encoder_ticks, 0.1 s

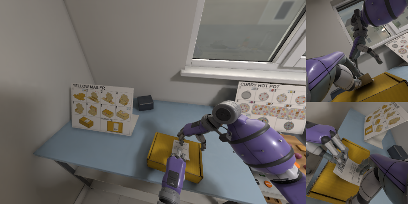R joints 65 30 -39 104 66 -94 -26, 454 -91 903, -10 -20 -98, 23 95 -21, 73, tips 15 3 124, 21 91 126, 4 91 125, -12 92 122. L joints 18 16 -60 117 -82 -56 85, 391 -47 892, 79 -16 -59, -60 -2 -80, 0, tips 14 -43 123, 23 -54 125, 6 -55 124, -10 -43 56. Torso joints 444. Base. Camera 165 20 1342, 78 19 -60, 24 -97 0
2791,2392,1600,3232,2794,979,1757,73,15,3,124,21,91,126,4,91,125,-12,92,122,2250,2225,1362,3377,1116,1416,3013,0,14,-43,123,23,-54,125,6,-55,124,-10,-43,56,444,0,0,2048

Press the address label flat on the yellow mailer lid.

2778,2388,1593,3223,2780,998,1747,73,15,3,124,21,90,125,4,91,125,-13,91,122,2250,2224,1362,3378,1118,1416,3010,0,14,-52,120,22,-49,123,6,-51,122,-10,-43,56,444,0,0,2048
